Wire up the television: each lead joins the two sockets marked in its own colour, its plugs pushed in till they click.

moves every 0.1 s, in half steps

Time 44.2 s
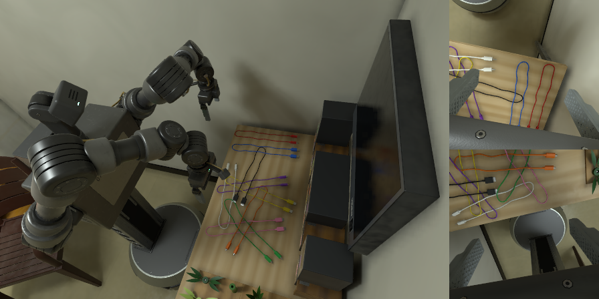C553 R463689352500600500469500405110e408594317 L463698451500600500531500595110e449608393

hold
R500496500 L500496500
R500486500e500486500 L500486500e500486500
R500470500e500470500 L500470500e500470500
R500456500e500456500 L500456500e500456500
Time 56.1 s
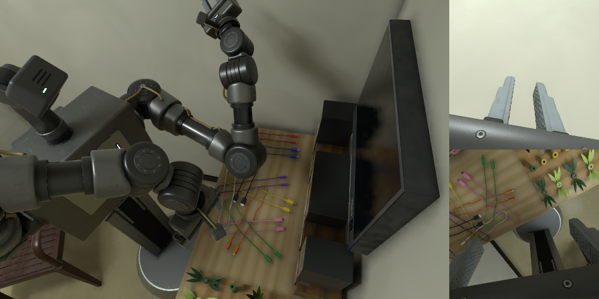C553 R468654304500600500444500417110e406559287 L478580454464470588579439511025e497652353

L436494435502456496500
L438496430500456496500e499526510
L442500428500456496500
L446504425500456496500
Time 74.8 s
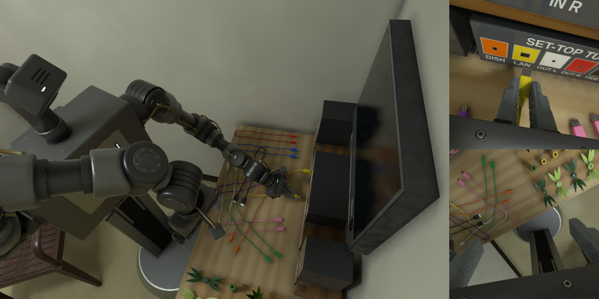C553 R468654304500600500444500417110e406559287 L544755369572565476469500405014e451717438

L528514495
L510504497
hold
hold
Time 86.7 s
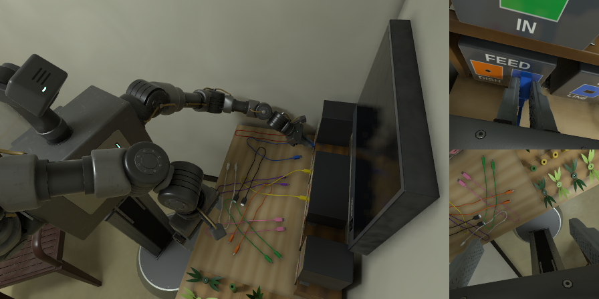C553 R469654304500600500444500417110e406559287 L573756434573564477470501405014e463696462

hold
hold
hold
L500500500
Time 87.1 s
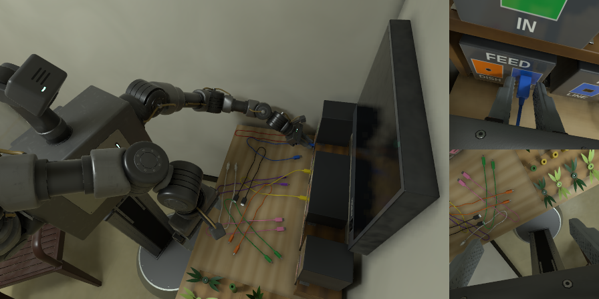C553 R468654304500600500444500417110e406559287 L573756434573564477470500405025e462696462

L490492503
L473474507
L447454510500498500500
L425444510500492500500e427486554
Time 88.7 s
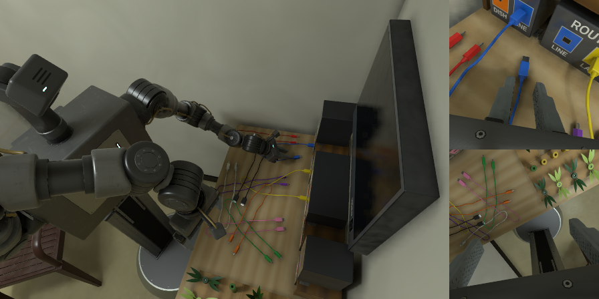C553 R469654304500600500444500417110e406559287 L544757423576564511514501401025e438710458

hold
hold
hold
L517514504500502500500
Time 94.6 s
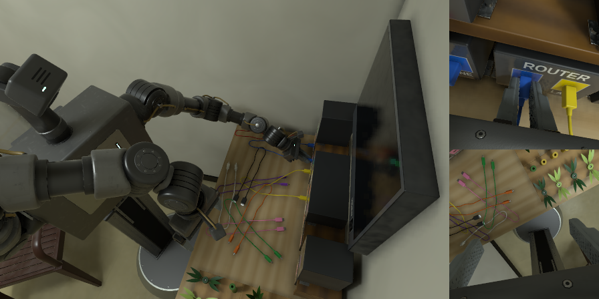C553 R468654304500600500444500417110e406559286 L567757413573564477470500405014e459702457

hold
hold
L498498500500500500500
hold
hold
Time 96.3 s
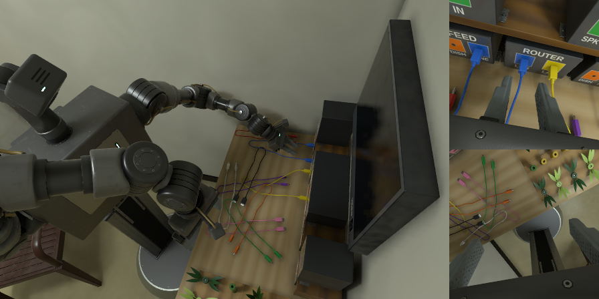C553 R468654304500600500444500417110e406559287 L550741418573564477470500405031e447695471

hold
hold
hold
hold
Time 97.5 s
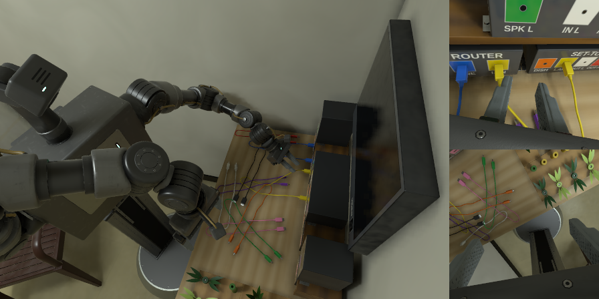C553 R468654304500600500444500417110e406559287 L548743395564563457444501417031e455695468

L458512372500558496500e556488478
L446512373502562496500e560482477
L435512380501564494500e562478477
L426512395501566494500e562472477
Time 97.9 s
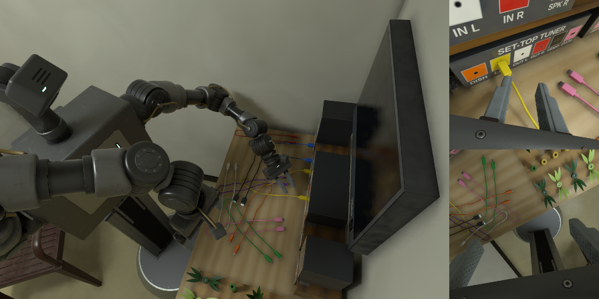C553 R469654304500600500444500417110e406559287 L536746368542562433414505450031e466692463

L420516412502568496500e562468477
L416516433504568496500e562462479
L414518453504566496500e558460482
L417518477504564498500e555456484
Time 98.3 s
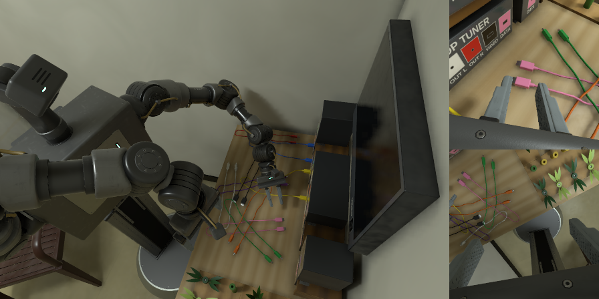C553 R469654304500600500444500417110e406559287 L523749357516562423401508487031e478686459

L419520499504560500500e551452486
L426518518504556502500e545452489
L433516533504550502500e540452494
L443512547504546504500e534452496
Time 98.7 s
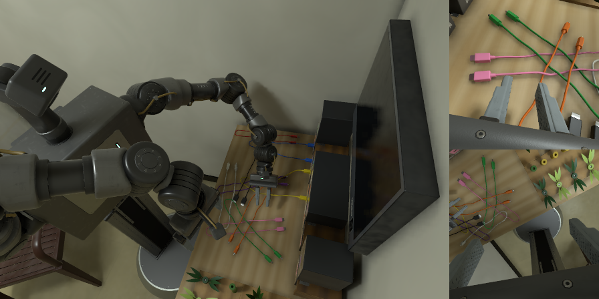C553 R469654304500600500444500417110e406559287 L507753360484565425404508528031e487677457

L450510556505540506500e528454499
L458506559505534506500e524458499
L462504558503530506500e518462502
L470500556503524506500e514466502
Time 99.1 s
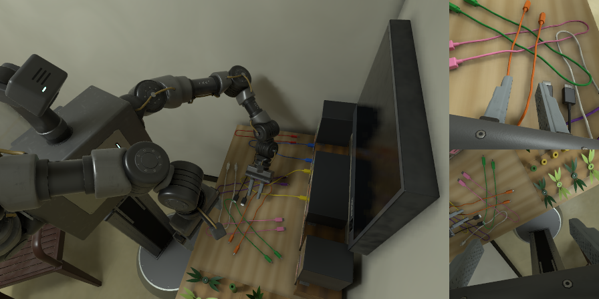C553 R469654304500600500444500417110e406559287 L499754371466565433413504548031e491668457

L475498551501520506500e512470503
L481496544501516506500e508476503
L486496536500512504500e506482503
L489496525502508504500e502486504
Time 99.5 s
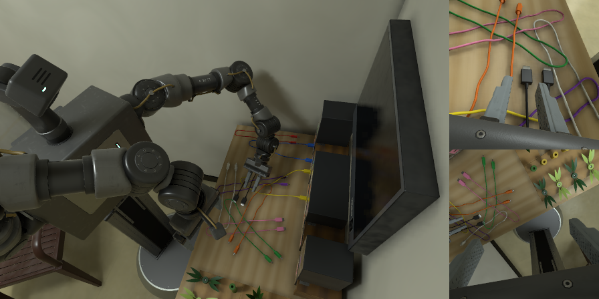C553 R469654304500600500444500417110e406559287 L495753379458564436417501556031e493663458

L494498515e502492502
hold
hold
hold
L491522489
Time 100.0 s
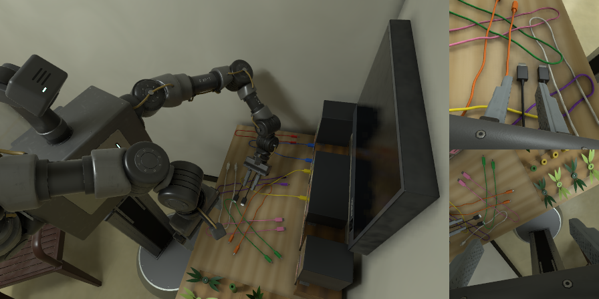C553 R469654304500600500444500417110e406559287 L495753381456565438418500558031e493662458

L481544478498498500500
L474554467
L476548464
L476538464
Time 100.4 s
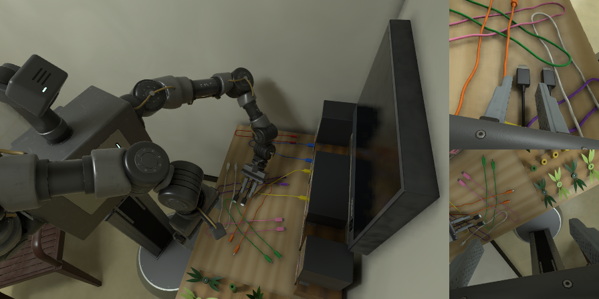C553 R469654304500600500444500417110e406559287 L491762375456564437418500557031e493669454

L477532470
L488518481
L495508492
hold
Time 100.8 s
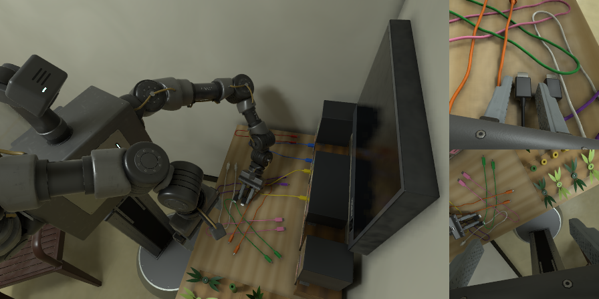C553 R468654304500600500444500417110e406559287 L488766371456564437418500557031e493673451

hold
L498500500500500500469
hold
hold
hold
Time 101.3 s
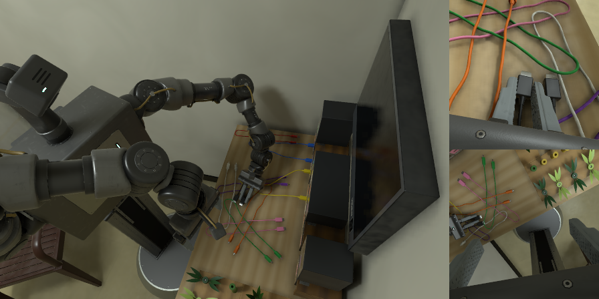C553 R468654304500600500444500417110e406559287 L488766371456564437418500557019e493673451

hold
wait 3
L502474498
L502446498500498500500
L507424493500492500500
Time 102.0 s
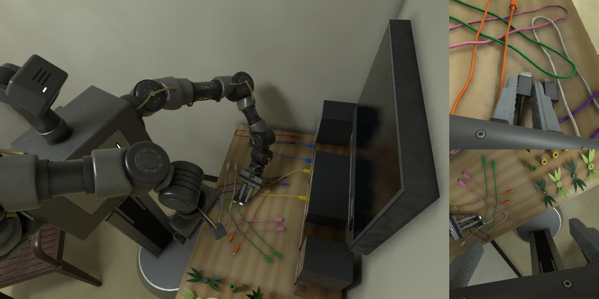C553 R469654304500600500444500417110e406559287 L488762371457564437418500557019e493670453

L513422487500482500500
L524446477500470500500
L529476471500462500500
L533496468500460502500
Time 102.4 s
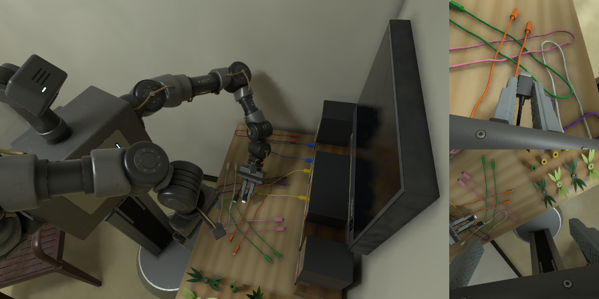C553 R468654304500600500444500417110e406559287 L492751367468564430409500542019e491665459

L535500470500458500500
L533500470498458500500
L533500470498458500500
L531500470500458500500
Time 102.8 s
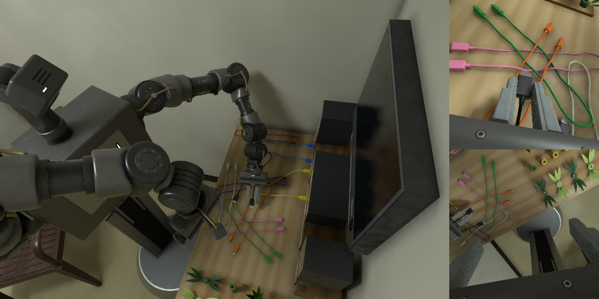C553 R469654304500600500444500417110e406559287 L498751361488564424401499515019e489667461

L533500472500458498500
L533500472500460498500
L533500474500460500500
L531500472500458500500
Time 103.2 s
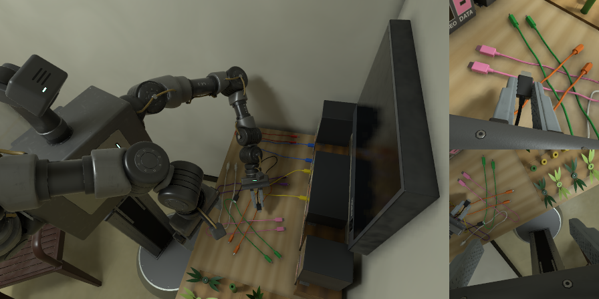C553 R469654304500600500444500417110e406559287 L505751356510564424401500487019e487671460

L533500474500458500500
L533500474500458500500
L533500474500460500500
L531500474502460500500
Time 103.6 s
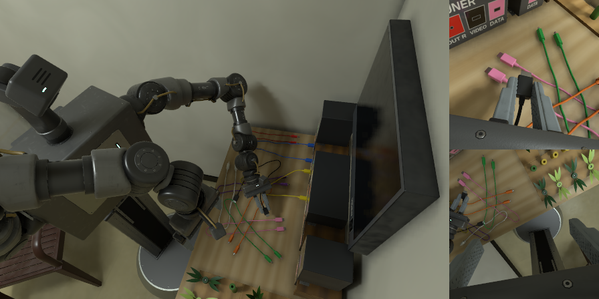C553 R468654304500600500444500417110e406559287 L512751351530564429408499460019e486677457

L532500476502458498500e500534466
L532500476500458498500
L532500476500458500500
L532500476500458500500
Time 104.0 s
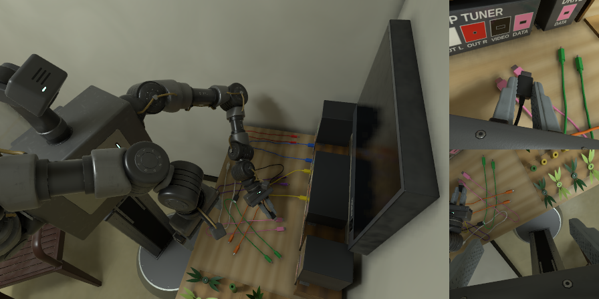C553 R469654304500600500444500417110e406559287 L517751347547564439421500439019e486684450

L532500478500458500500
L530502479500458500500
L530500479500458498500
L528498479500458498500
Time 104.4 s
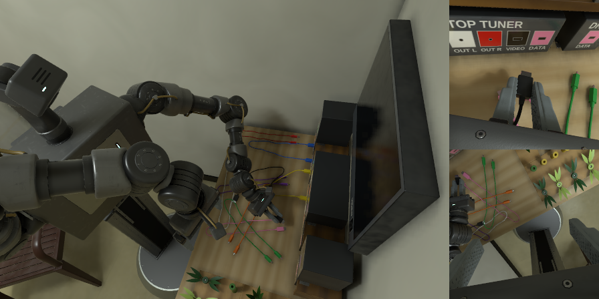C553 R469654304500600500444500417110e406559287 L524751342563564456444499417019e485693440

L530500479502460500500
L540508478500462500500
L550516474500468500500
L552522476500480500500
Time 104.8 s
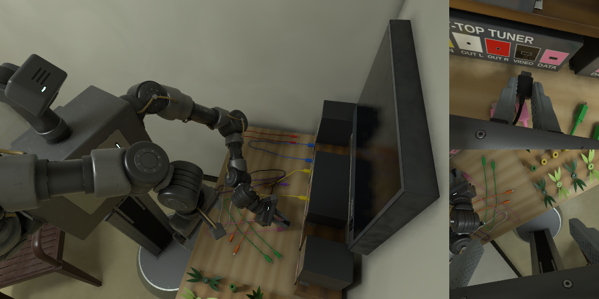C553 R468654304500600500444500417110e406559287 L532753338572564474466500406019e484700426

L548524483500490500500
L531516491
hold
hold
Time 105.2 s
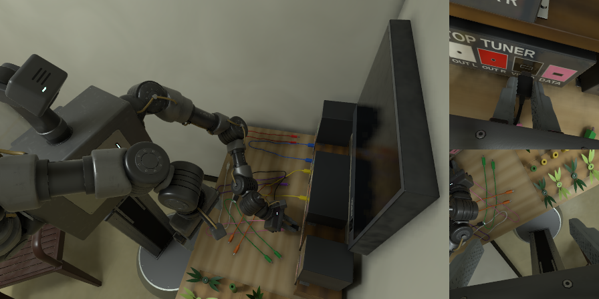C553 R469654304500600500444500417110e406559287 L538756335573564477470500404019e483702421

hold
hold
L506500497
L514500496
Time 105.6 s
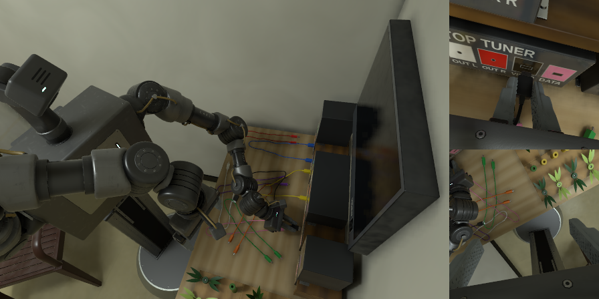C553 R469654304500600500444500417110e406559287 L538756335573564477470500405019e484702421

L519498494
L517498494
L514500496
hold
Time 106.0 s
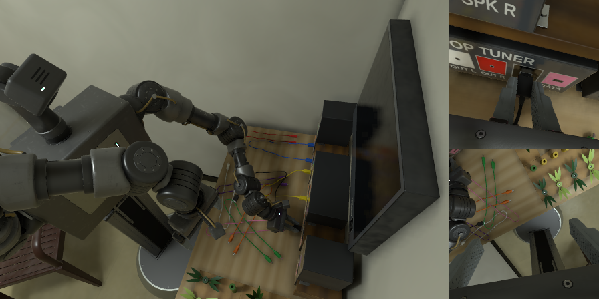C553 R468654305500600500444500417110e406559287 L540756335573565477470500405019e483702420

L510500497
hold
R502500498
L513500494
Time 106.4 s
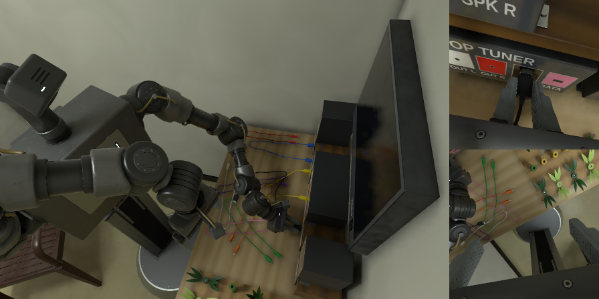C553 R468654305500600500444500417110e406559287 L541756335573565477470500405019e484702420

L519500492
L525500491
L531500491
L529500491
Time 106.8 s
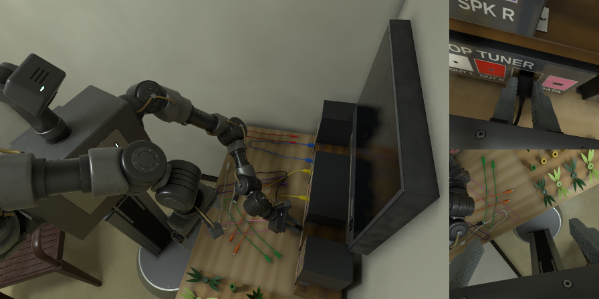C553 R468654305500600500444500417110e406559287 L542756334572565477470500405019e483702419

hold
L521500494500500496500
L512500497
L504500498
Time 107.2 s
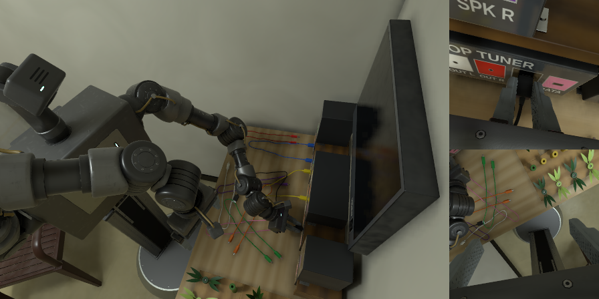C553 R468654305500600500444500417110e406559287 L542756334573565477470500405019e484702419

L500500500
L498500500
hold
hold
